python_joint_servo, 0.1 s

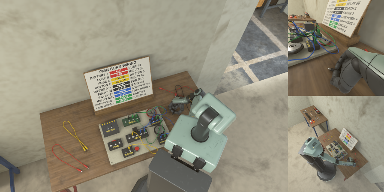R joints -11 28 59 43 -102 -65, 511 235 -3, -47 0 -88, 1 100 0, 0, tips 24 42 127, 25 66 130, 8 52 84, -13 48 75. Torso joints 690. Base. Camera -411 11 1574, 49 26 -83, 51 -86 3
arm.servo_j([-0.199, 0.496, 1.025, 0.746, -1.777, -1.132])
arm.gripper.move(0.000)
arm.move_thumb(0.024, 0.042, 0.127)
arm.move_index(0.025, 0.066, 0.130)
arm.move_middle(0.008, 0.052, 0.084)
arm.move_ring(-0.013, 0.048, 0.075)
torso.move(0.690)
base.move(0.000, 0.000, 0.000)

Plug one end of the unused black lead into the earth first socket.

arm.servo_j([-0.201, 0.494, 1.027, 0.747, -1.778, -1.130])
arm.move_thumb(0.023, 0.047, 0.126)
arm.move_index(0.026, 0.061, 0.128)
arm.move_middle(0.008, 0.052, 0.080)
arm.move_ring(-0.013, 0.048, 0.072)
